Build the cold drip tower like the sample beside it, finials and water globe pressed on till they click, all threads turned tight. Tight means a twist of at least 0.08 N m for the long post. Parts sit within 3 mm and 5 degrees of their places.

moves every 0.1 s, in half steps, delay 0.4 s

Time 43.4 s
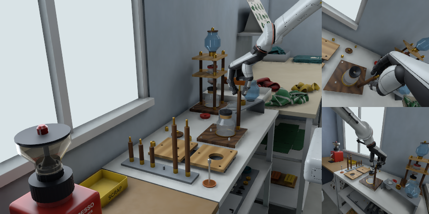C519 R586592586501600500431500572022t522545676i534589678m509588677r486558593l470555585e651477484

R501500502500434500500
R501500502497422500500
R503502500497412500500
R501502502497402500500
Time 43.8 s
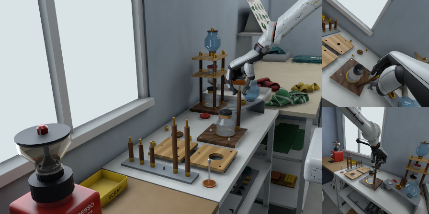C519 R586591586501600500410500543022t522545676i534589678m509588677r486558593l470555585e649477490

R501502502496396498500
R501502502497396497500
R500502500497402497500
R502500499496440495500
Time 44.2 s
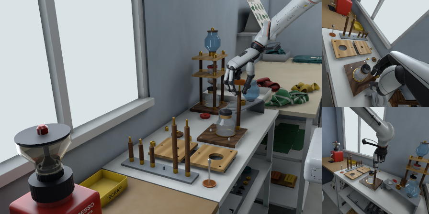C519 R586591587500600502402500482022t522545676i534589678m509588677r486558593l470555585e646481505

R502502499496480495500
R503500497
hold
hold
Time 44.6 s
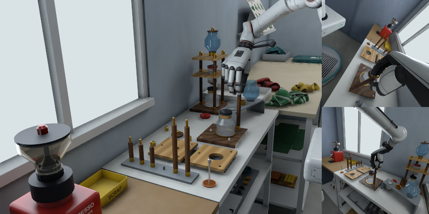C519 R585591587498600502439500421022t522545676i534589678m509588677r486558593l470555585e637490523

hold
R503498497t500504500i500495500m500496500
R503500497500498500500
Rt500504500i500495500m500496500
R502498499500502500500t499504500i500495500m500496500
R502498499500504500500i500495500m500496500
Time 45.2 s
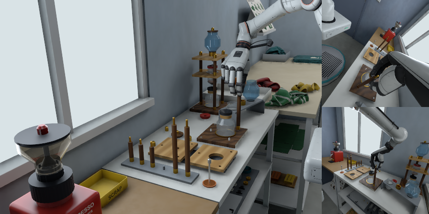C519 R586592587500600500442500419022t522545676i533589678m509588677r486558593l470555585e636492526

R500498497500504500500t500499500i500497500m500496500
R500498497500510500500i500500499m500496500
R502500499500522500500t501505499i499497499m500499500
R503500497500554500500t501513496i499494498m500498498r500500497l500501497
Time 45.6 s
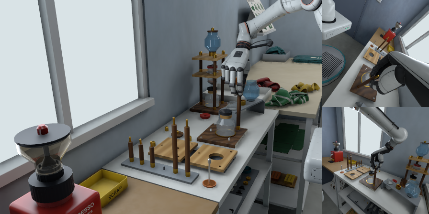C519 R586592587500600500442500419012t522549676i534583678m509584677r486558593l470555585e636492526

R505498496501586502500t501518495i498491498m499496497r500500496l501501496
R503496495503602503500t502518495i498490497m499494497r500500496
R503496495504606502500t504517495r500500496l501501496
R501496494504600502500r500500496
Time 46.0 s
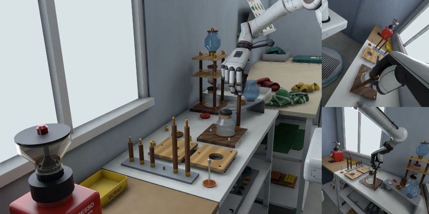C519 R586592587500600500434500425010t521549677i534581678m509580678r486558593l470555585e637491525

R501496494504592502500r500501496l501501497
R501496494504580502500r500501496l500501497
R501496494503568500500
R501496494503560500500t505516495r500501496l500501497
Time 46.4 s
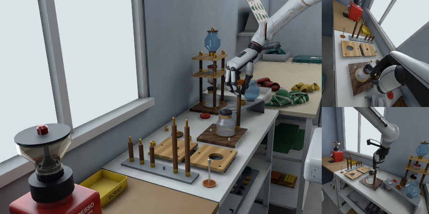C519 R586592587501600499401501486006t519552676i534580678m508580677r486557589l470556580e645482509

R501498494504548499500
R501498494504542499500t506516495r499501497l500501497
R500498497502536499500
R500498497502532499500i498490496r499502498
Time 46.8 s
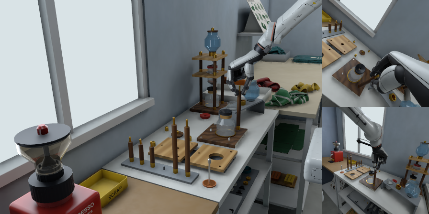C519 R587592586500600498412501547006t519552676i534580678m508580677r486558584l470558576e649477491

R499498496502530499500
R499498496502528499500
R500498497500528500500
R500498497500526500500
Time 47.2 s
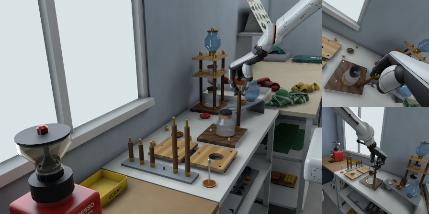C519 R587592586500600499433500574006t520552676i534580679m508580677r486559580l469559573e651477484

R499498496502528499500
R497498497502530499500
R499498498499532498500
R499498498499538498500
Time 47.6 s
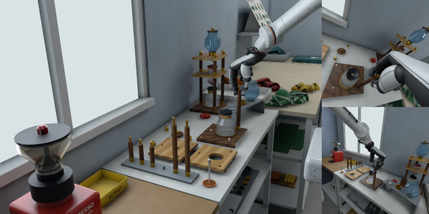C519 R587592586499600499451500587006t520553676i534580678m508580677r485560580l469559572e652476482

R497498497500546497500
R499498498502558499500i497488496
R499498498502568499500
R497496500500580497500
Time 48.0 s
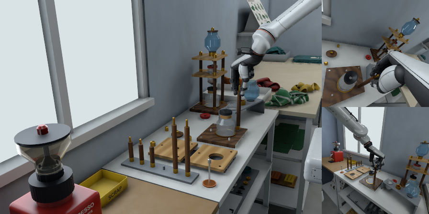C519 R587592586499600499473500596006t520553676i535581678m508580677r485560580l469559572e652476482

R497498500499590498500
R497498500499598498500
R498496501499602498500
R498496501497604497500
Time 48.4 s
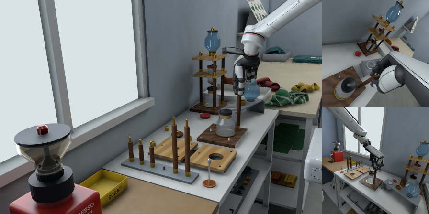C519 R587592586499600500515500599006t521553676i535581679m508580677r485560580l469559572e648477485

R498498501497606497500
R498498501497604500500
R501496502498606501500
R503496500497606500500
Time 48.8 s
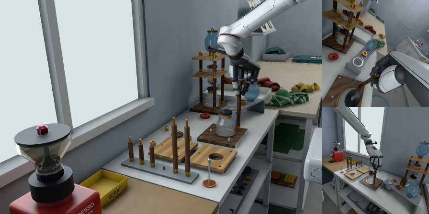C519 R586592586499600501570500571006t521553676i535581679m508580677r485560580l469559572e633481498

R501498502497604500500
R503498500498608501500
R503496500500604503500
R503498500498602504500
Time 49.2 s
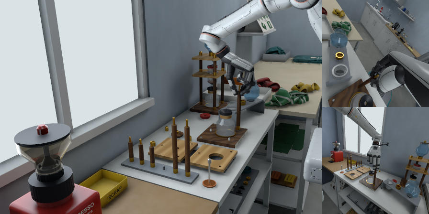C519 R586592586500600501599500488006t521553676i535580679m508579677r485560580l469559572e619492514

R504498499498600504500
R503496497498570504500
R502496496500526503500
hold
